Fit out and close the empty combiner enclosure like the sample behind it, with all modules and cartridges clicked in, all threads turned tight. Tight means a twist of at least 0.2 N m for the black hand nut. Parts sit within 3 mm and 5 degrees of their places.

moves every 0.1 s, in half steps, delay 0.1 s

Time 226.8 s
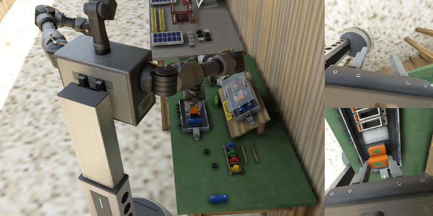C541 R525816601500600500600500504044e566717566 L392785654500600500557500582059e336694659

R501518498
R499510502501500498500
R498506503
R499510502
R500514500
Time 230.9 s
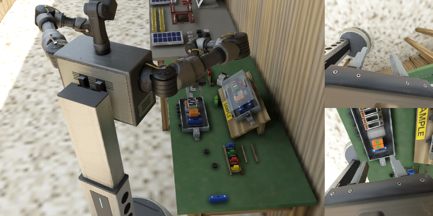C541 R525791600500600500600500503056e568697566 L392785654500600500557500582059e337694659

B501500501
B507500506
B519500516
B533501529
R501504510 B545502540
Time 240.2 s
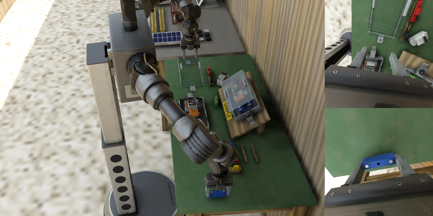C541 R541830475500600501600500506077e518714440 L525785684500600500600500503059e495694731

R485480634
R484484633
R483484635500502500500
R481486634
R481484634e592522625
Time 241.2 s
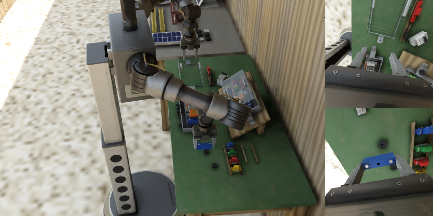C541 R533821540500600500600500505077e556724490 L526785684500600500600500503059e495694731

R480484631
R481482634502502501500e511488654
R481484634e503470655
R483492630e491476645
R484502622
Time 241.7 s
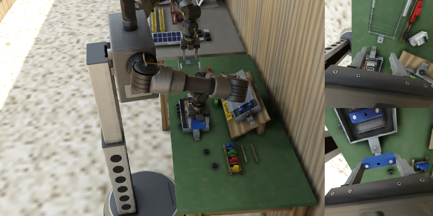C541 R528817573500600500600500503077e561723529 L526785684500600500600500503059e495694731

R489522583
R494536541
R499532509
hold
hold
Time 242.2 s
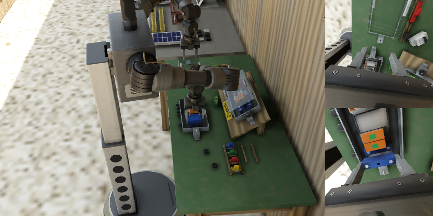C541 R525822591500600500600500504077e557726546 L525785684500600500600500503059e495694731

hold
hold
R500516500498500499500
R502534497497500498500
R500542496
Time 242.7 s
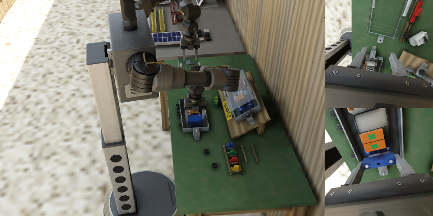C541 R526823591500600500600500504077e557727546 L525785684500600500600500503059e495694731

R501536498
R498528499
R500518500
R500510500
R501506503
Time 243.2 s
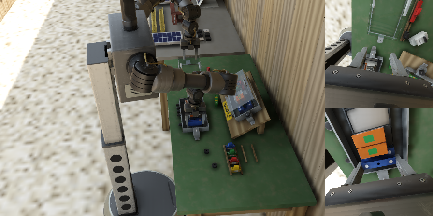C541 R526831590501600499600500504077e555732546 L525785684500600500600500503059e495694731

R501508503501500498500
R499510502
R499518502
R499530502
R499532502
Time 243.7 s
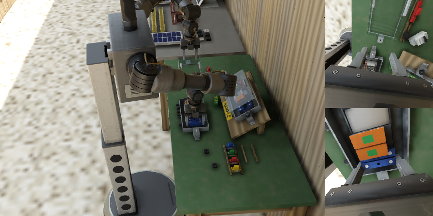C541 R526833590501600499600499504077e554733546 L525785684500600500600500503059e495694731

hold
hold
hold
hold
R499514502
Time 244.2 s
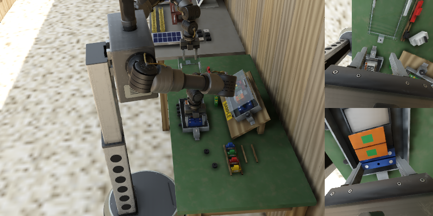C541 R526833590501600499600499504077e554734546 L525785683500600500600500503059e496694731

R499500502
R497496501
hold
hold
hold
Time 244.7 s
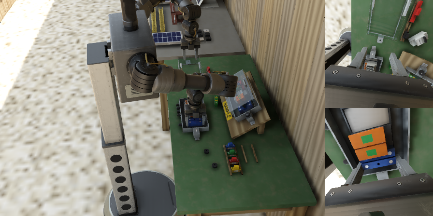C541 R526833590501600499600499504077e554734546 L526785684500600500600500503059e495694731

hold
R499496502500500500512
hold
hold
R498498499
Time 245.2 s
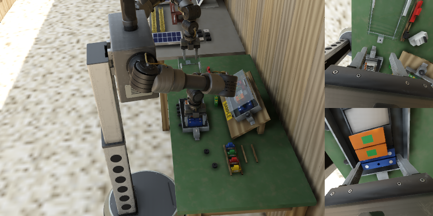C541 R526832590501600500600499504089e554734546 L526785684500600500600500503059e495694731

R499488497 L505508491500506500533
R501466498 L518520478503514499500
R509442482 L533534462507532500500
R518430452 L545548446512552500500
R529428419 L553554436514568497500
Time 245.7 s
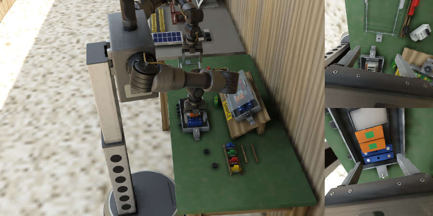C541 R526824588501600499600499504089e556729545 L530790679501600503599500488092e502696727

R535434397 L555554433515576495500
R538442385 L552550438514576492500e573532423
R538446385e519438371 L549548443514578490500e562528430
R538448385499500502500e506438368 L547546447510578487500
R539448388 L547544447508578486500
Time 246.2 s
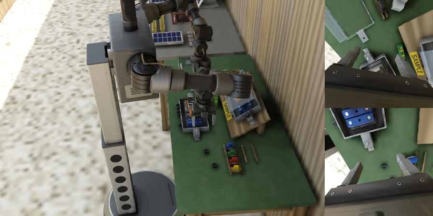C541 R536809563501600500600499504089e563715520 L543803664511599512572501431092e522704709

R539448388 L549548443508576486500
R539448388 L552548438508576484500
R541448384 L553554434503576483500
R540448386 L553560434501572484500e504548479
R538448389 L545560446499560486500
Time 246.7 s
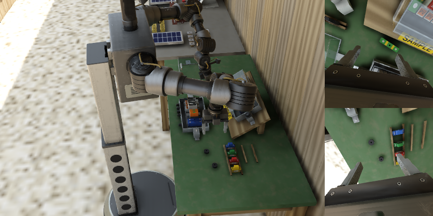C541 R545796534500600500600500504089e558701485 L556815649528596504515500401092e528714698

R536450393500500500500e429454386 L532554463499542490500
R531458408 L516536482499524494500
R524468430 L505518491
R515480457499500502500
L499500502498500499500
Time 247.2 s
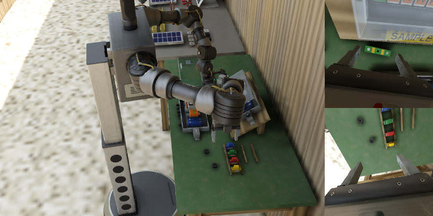C541 R553786512500600500600500504089e542691459 L561825642534594496488500401092e528722695

hold
L501500503
R500500500
L500502500
L500520500
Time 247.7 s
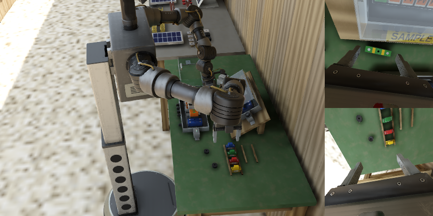C541 R554785511500600500600500504089e541691458 L561825642534594496488500401092e528722695

L502542501
L502552501
L500544500500500500460
L500526500500500500460
L498510499500500500460
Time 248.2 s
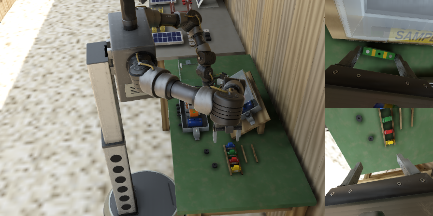C541 R554785511500600500600500504089e540691458 L562834642534594496488500401081e527728693

L500502500500500500490
L500502500500500500490
L500502500500500500490
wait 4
L500478500500506500500
L496454500500514500500
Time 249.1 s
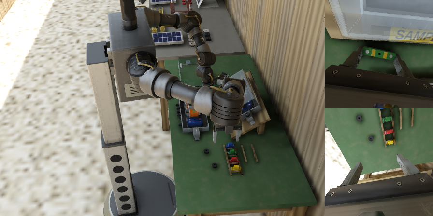C541 R554785511500600500600500504089e541691458 L562835642534594496488500401077e527729693

L478432498500536500500
L453430499500558500500
L439438500500574500500
L434454500500578500500e463470564
L433466499499578502500e462484554
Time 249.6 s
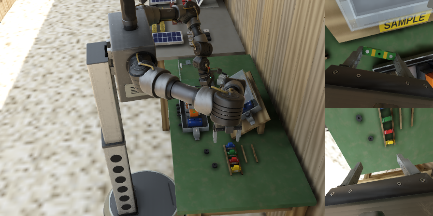C541 R554785511500600500600500504089e541691458 L554821642531594485454500411077e524717703

L433470499499578502500e467480546
L432472500500578500500
L426474502500578500500e469488535
L414480503500578500500
L414488503499572502500
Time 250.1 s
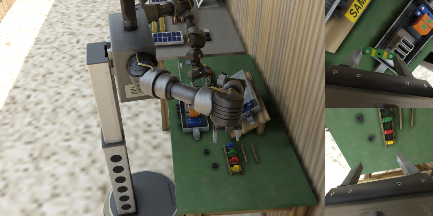C541 R554785511500600500600500504089e540691458 L537813642514594469409501459077e516713714

R499500502 L434510504499552502500
L464528501499528502500
L488528500500510500500
hold
L500502500
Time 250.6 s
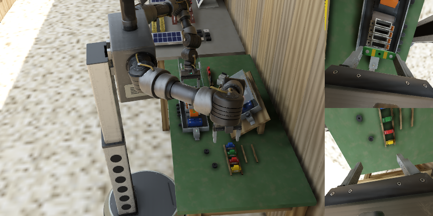C541 R554785511500600500600500504089e540691458 L524816642501594465400500496077e513715717

hold
hold
L501516503502500501500
L504534505
L502548504
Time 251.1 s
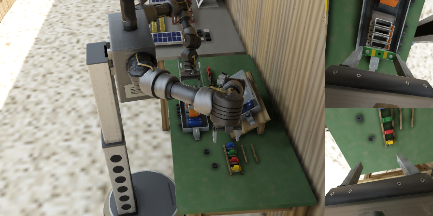C541 R553785511500600500600500504089e540691458 L524817642501594466400500496077e513716716

L501548503
L500546500
L500538500e487540499
L500528500e485534502
L499520502
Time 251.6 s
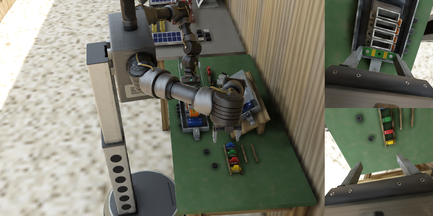C541 R554785511500600500600500504089e540691458 L524828643501594466400500496077e512725715

L500510500
L499506497
L498506499
L500510500
L500520500
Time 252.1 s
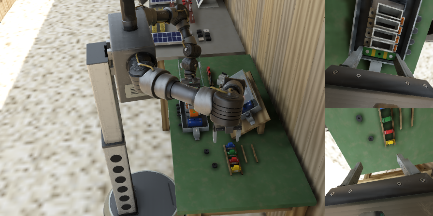C541 R554785511500600500600500504089e540691458 L524831642501594466400500496077e511728714

L499528497
L499530497
hold
hold
hold
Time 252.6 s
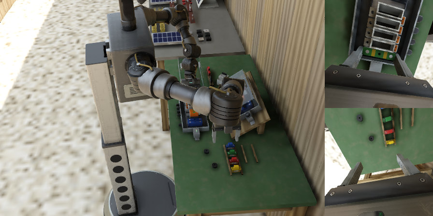C541 R553785511500600500600500504089e541691458 L524832642501594466400500496077e511728714

hold
L498514499
L499502502
L499498502
hold
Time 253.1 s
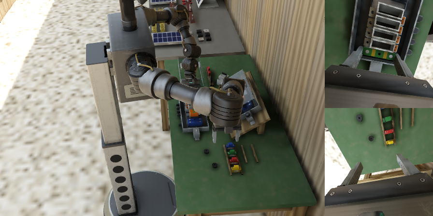C541 R553785511500600500600500504089e540691458 L524832642501594466400500496077e510729715

hold
hold
hold
L499498502502500501512
hold
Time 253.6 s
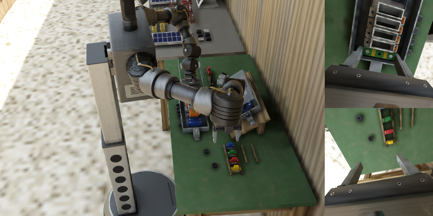C541 R554785511500600500600500504089e540691458 L524832642501594466400500496077e510729715

hold
hold
L500488500
L501466498
L512444507501496498500
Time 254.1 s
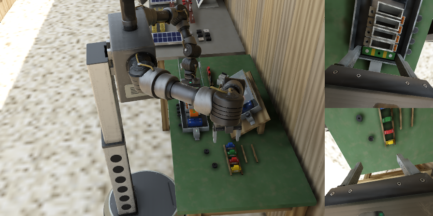C541 R554785511500600500600500504089e540691458 L524831643501594466400499496089e511728715

L526432523503490499500
L551440548507482500500
L576460571512474503500e506446509
L595478587517464503500e511454502
L601488591518458504500e516464493
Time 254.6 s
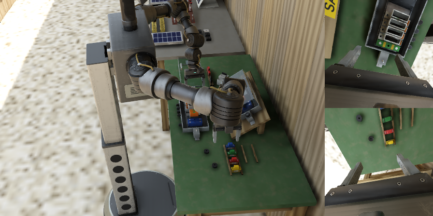C541 R553785511500600500600500504089e540691458 L533817651504596471401500485089e510716719

L600490592519454507470
L597490590519452507500
L596488592518452509500
L596488592518454509500
L594492588517458510500
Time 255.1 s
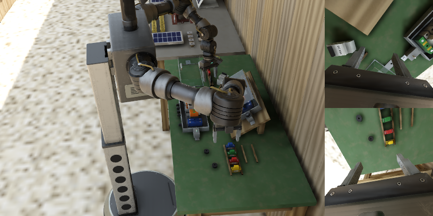C541 R554785511500600500600500504089e540691458 L557814674506599488414499448064e516710715

L591498584515464509500
L578508572512472507500
L553518551507482504500
L527522528503492502500
hold
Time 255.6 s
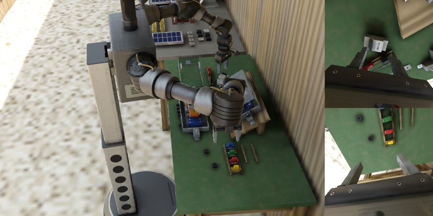C541 R554785511500600500600500504089e540691458 L578815692500600499433500426059e526712702

hold
hold
hold
L501518498500498500500
L499536497
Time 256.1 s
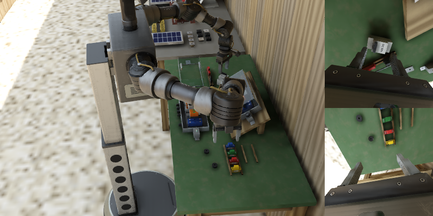C541 R554785511500600500600500504089e540691458 L579816694500600500433500426059e527713700

L498548496
L498546499
L500540500
L500530500500500500460
L501516498500500500460
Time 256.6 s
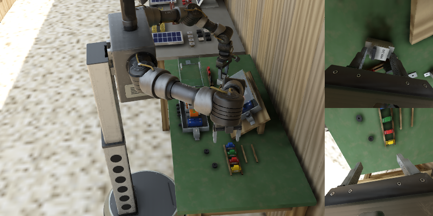C541 R554785511500600500600500504089e540691458 L578826694500600500434500425059e528721696

L500506500500500500460
L500502500501500498490
L500502500501500498490
L500502500500500500490
hold
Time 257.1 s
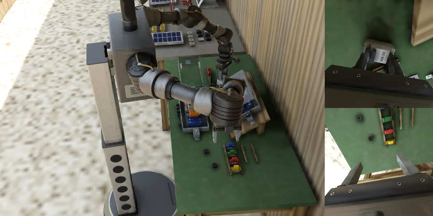C541 R553785511500600500600500504089e540691458 L579828693500600500434500425045e528722695

hold
hold
hold
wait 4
L496478495501494498500
L489452484500484500500
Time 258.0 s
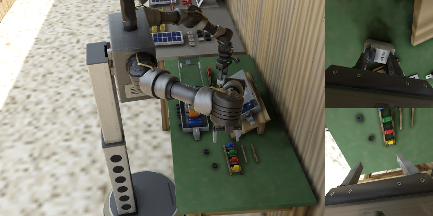C541 R554785511500600500600500504089e540691458 L579828693500600500434500425044e528722695

L469432455500462500500
L446432424500442500500e478458547
L433442402500426500500e480474537
L431456399500418500500e488490519
L433470402499416502500
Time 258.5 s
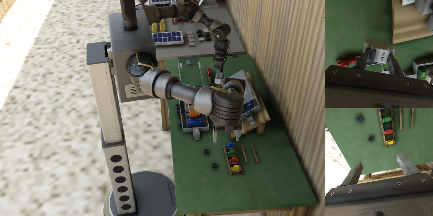C541 R554785511500600500600500504089e540691458 L570815680501600500465501406044e524714705

L437476407499414502500
L439480408497414501500
L440480411500414500500e516502477
L441478412500414500500e530480462
L441478412499414502500e536472454
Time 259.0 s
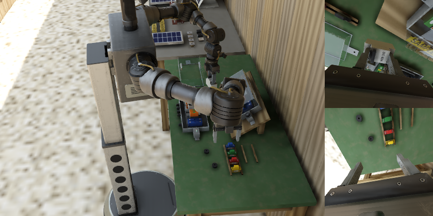C541 R554785511500600500600500504089e540691458 L554809658501600500536500407044e524716704

L440478411499414502500e538472446
L436478409499414502500e542468436
L434478405499414502500e544474421
L431476399499414502500e545474408
L427482394500420500500e545482389
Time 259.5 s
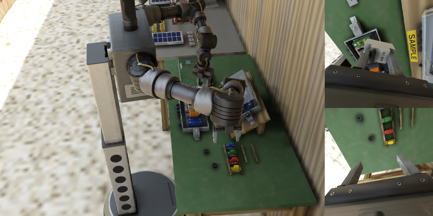C541 R554785511500600500600500504089e540691458 L539804635500600500589500454044e534709690

L429490398500432500500e536498384
L447514425500452500500e521522412
L471532459499472502500e507536455
L492532490e499526486
Le498512499
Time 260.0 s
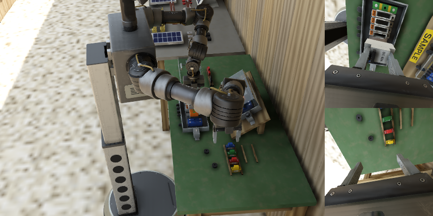C541 R554785510500600500600500504089e540691458 L525804614500600501600500502044e541710667

hold
L498498499
hold
L499506497
L501520498
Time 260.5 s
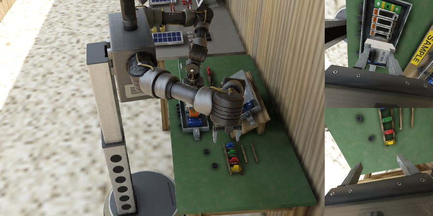C541 R554785511500600500600500504089e540691458 L525806614500600500600500503044e541712667

L500534500501500498500
L500542500
L500544500
L498544499
L500542500
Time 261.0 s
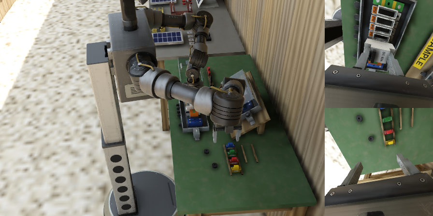C541 R554785511500600500600500504089e540691458 L525815614501600500600499503044e540719666

L499536502
L500528500
L498520499
L498512499
L499506502
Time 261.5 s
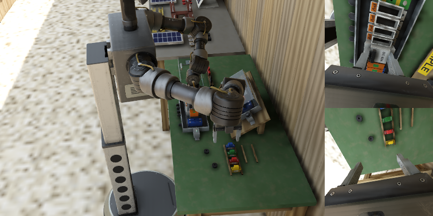C541 R554785511500600500600500504089e540691458 L525823614501600500600499503044e538726666

L501504503
L500506500
L500514500
L500524500e497512493
L500530500
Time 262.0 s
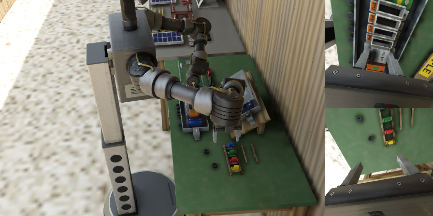C541 R554785511500600500600500504089e540691458 L525825614501600500600499503044e538727666

hold
hold
hold
hold
L498512499
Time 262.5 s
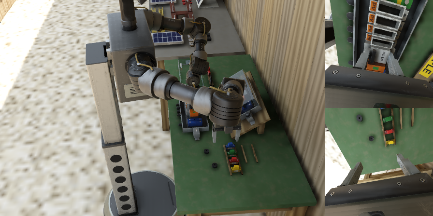C541 R553785511500600500600500504089e541691458 L525825614501600500600499503045e538727666

L499498497
L499496497
hold
hold
hold
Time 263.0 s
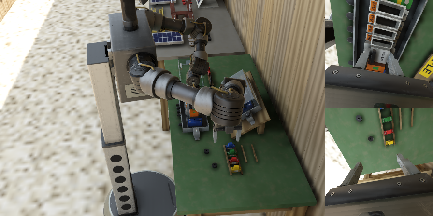C541 R554785511500600500600500504089e540691458 L525825614501600500600499503044e538727666

hold
L499496497500500500512
hold
hold
hold
